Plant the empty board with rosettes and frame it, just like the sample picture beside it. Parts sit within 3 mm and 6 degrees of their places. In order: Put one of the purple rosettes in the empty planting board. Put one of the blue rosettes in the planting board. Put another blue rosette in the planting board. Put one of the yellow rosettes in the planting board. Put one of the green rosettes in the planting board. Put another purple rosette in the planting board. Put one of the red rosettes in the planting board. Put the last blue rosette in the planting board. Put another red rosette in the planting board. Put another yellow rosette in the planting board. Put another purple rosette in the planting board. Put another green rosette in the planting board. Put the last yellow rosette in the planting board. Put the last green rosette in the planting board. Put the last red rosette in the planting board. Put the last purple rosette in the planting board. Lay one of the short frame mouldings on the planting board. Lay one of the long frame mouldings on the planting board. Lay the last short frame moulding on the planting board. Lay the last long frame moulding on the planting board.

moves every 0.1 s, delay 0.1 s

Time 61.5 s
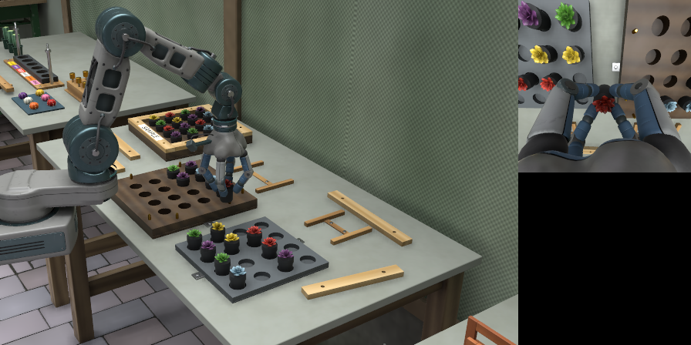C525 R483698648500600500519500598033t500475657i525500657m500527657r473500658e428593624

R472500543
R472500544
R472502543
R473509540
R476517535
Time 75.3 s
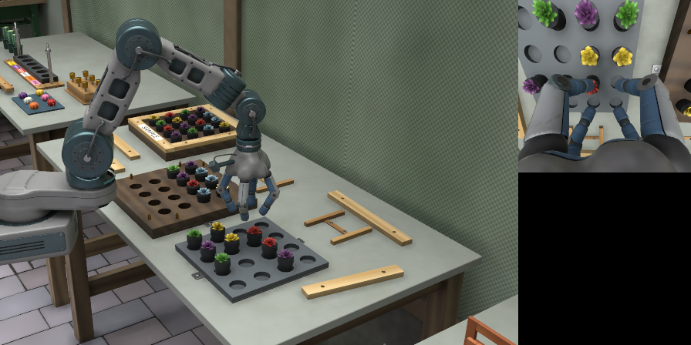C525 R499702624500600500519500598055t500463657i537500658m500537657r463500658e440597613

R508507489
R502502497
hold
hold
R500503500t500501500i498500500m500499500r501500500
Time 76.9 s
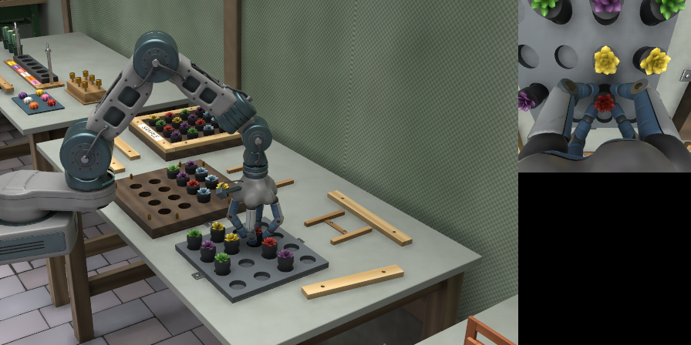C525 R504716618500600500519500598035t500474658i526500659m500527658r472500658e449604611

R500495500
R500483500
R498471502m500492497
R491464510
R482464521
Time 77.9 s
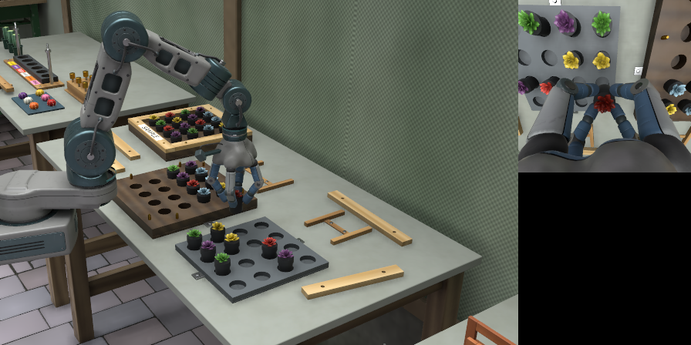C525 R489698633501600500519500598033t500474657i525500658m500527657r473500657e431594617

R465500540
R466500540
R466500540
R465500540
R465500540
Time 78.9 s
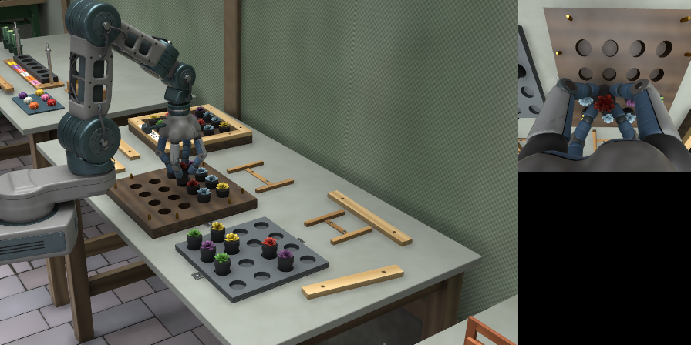C525 R452698675500600500519500598033t500474657i525500658m500526657r473500657e411590633

R466501539
R468509537
R471517534
R481522523
R491522510
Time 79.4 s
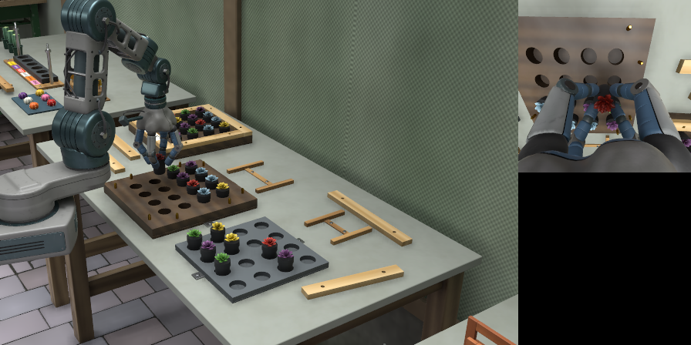C525 R434702695500600500519500598033t500474657i525500658m500526657r473500657e407591646

R497514502
hold
hold
hold
hold
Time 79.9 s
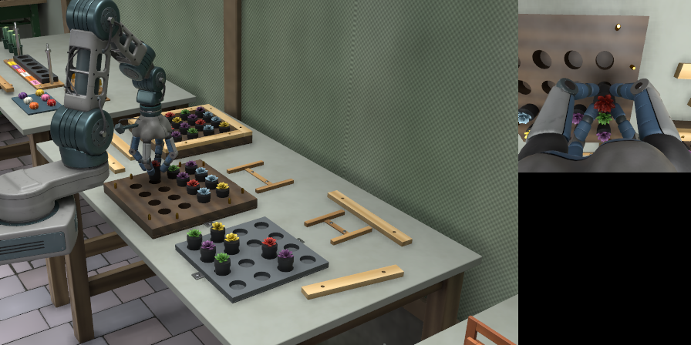C525 R431708698500600500519500598033t500474657i525500658m500526657r473500657e408592652

hold
R500504500
R500508500
R499513500
R499515499
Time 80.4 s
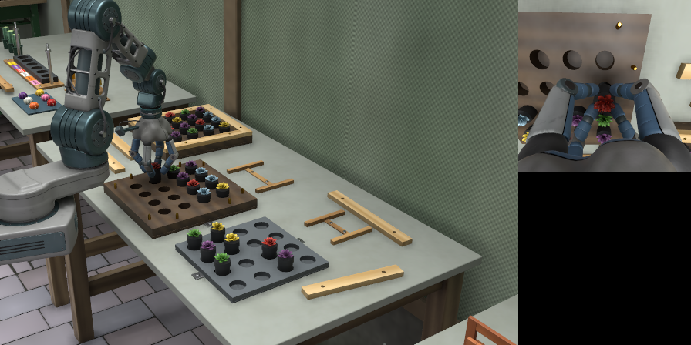C525 R431710698500600500519500598033t500474657i525500658m500526657r473500657e408593653

R500514499
R500510500
R500505500
hold
hold
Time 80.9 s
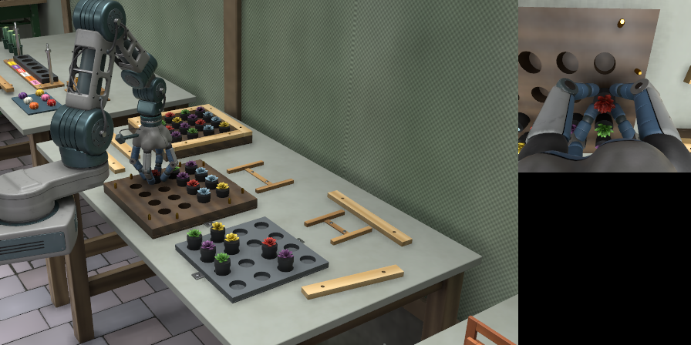C525 R431715698500600500519500598033t500474657i525500658m500526657r473500657e410594657

R500500500
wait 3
Rt500505498i492500497m500493497r508500497
Rt500502499i497500499m500497499r503500499
R501501500t500499500i501500500m500501500r499500500
Rt500497500i503500500m500503500r497500500
Rt500495500i505500500m500505500r495500500
R500501500t500489500i511500500m500511500r490500500
Rt500491500m500508500r493500500
Rt500495500i507500500
Ri502500500
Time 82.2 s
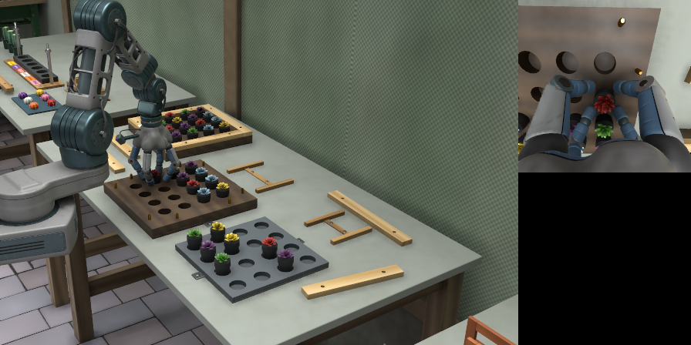C525 R431716698500600500519500598053t500464657i535500658m500536657r465500657e410594657

hold
R500499500
R501485499
R502467497
R510464484
R520473468
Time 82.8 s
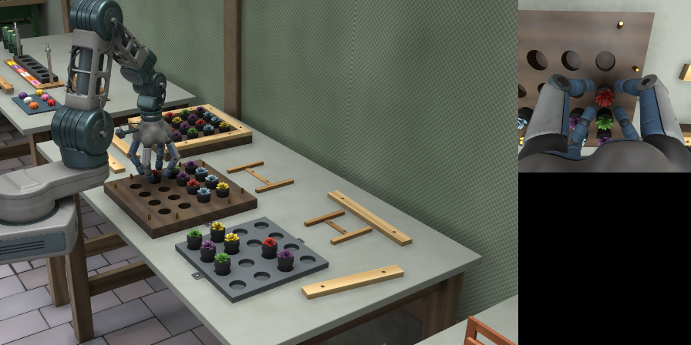C525 R432709698500600500519500598055t500463657i537500658m500537657r463500657e408592652

R528486456
R530495452
R530499451
R530500452499500500500
R531500451
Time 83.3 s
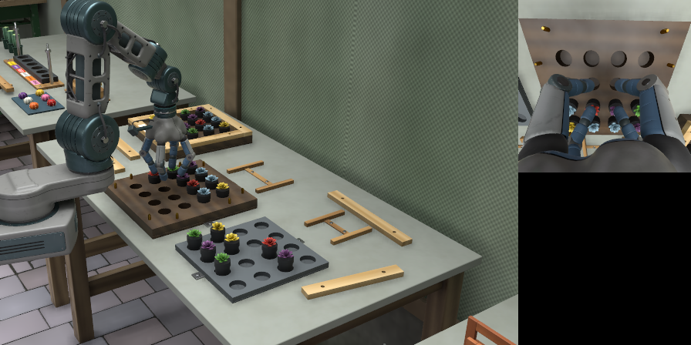C525 R445702676500600501519499598055t500463657i537500658m500537657r463500657e409590634

R531500451
R530500452
R530500452
R530500452
R531500452
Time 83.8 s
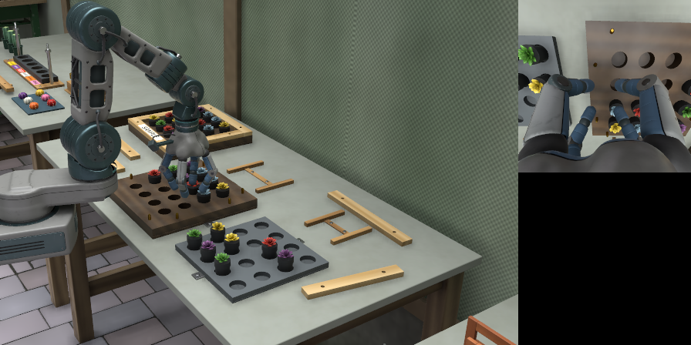C525 R462702651500600500518500598055t500463657i537500658m500537657r463500657e415590622

R531500451
R530501452
R525505460
R519509470
R511508483
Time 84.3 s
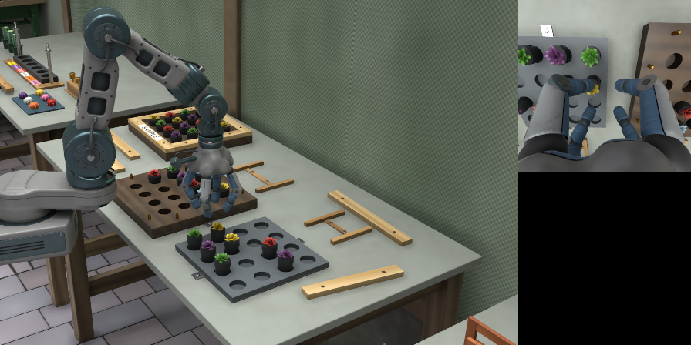C525 R478702626500600500518500598055t500463657i537500658m500537657r463500657e424591612

R504504493
hold
hold
R500515501t500505500i494500499m500495500r505500500
R500528501
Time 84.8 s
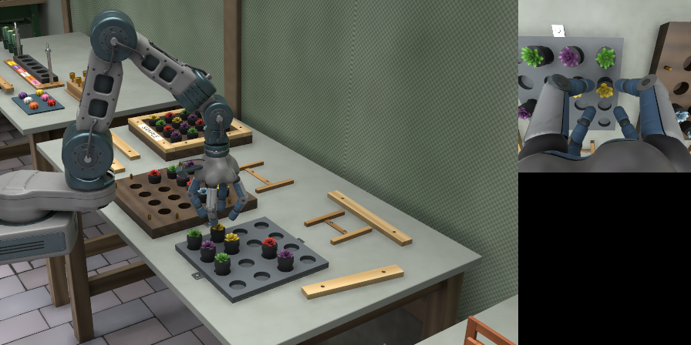C525 R481705622500600500518500598055t500463657i537500658m500537657r463500657e427592610

R500529500t500505500i494500500
R500520500t500505500i495500500m500495500r505500500
R500510500t500505500i496500500m500495500r505500500
R500503500t500505500i495500500r505500500
Rt500505500i495500500m500495500r505500500
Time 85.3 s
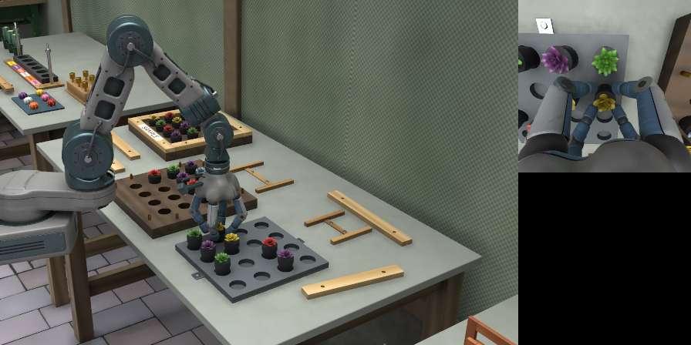C525 R481716622500600500519500598040t500471657i529500657m500530657r470500657e435595612

Rt500505500i495500500m500495500r505500500
R500500500t500501500i499500500m500499500r501500500
Rt500503498i494500497m500495497r506500497
R500499500t500506496i490500495m500490495r510500495
R500495500t500506497m500491496
R500483500
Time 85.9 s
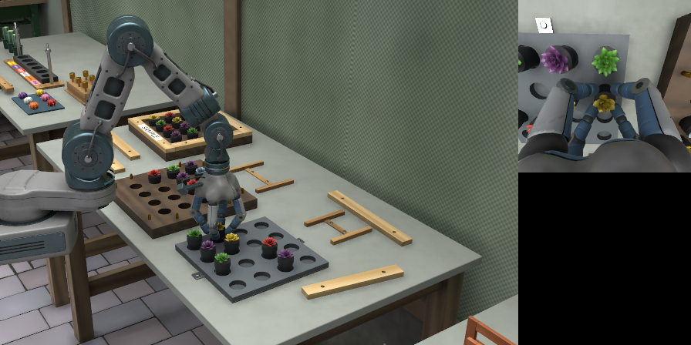C525 R481716622500600500519500598034t500474657i526500657m500527657r474500657e435595612

R499471503r508500497
R492464512i491500497
R485464524
R478474535
R474486542
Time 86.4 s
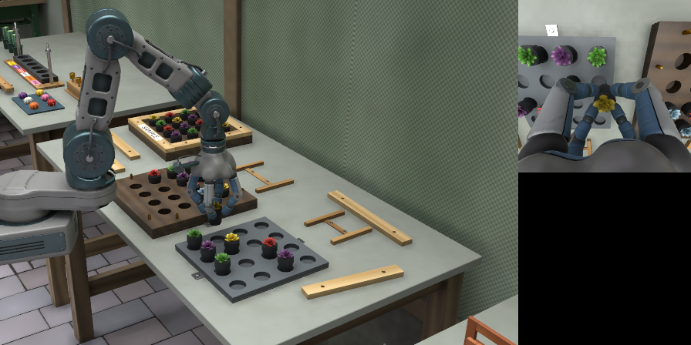C525 R478701627501600500519500598034t500474657i526500657m500527657r474500657e423591612

R472495545
R472499546
R472500546
R471501545
R471500545
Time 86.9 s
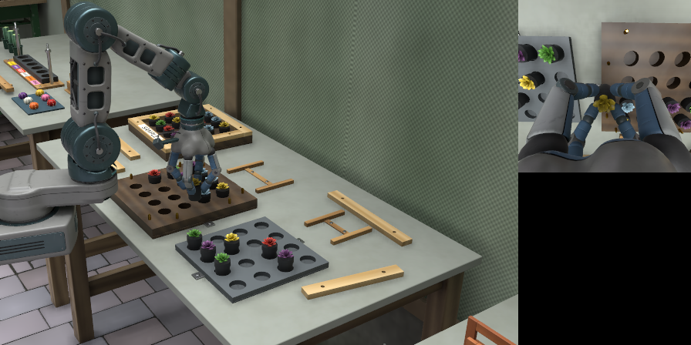C525 R463698650501600499519500598034t500474657i526500657m500527657r474500657e413590620

R472500545
R472500546
R472502546
R473508543
R476516538
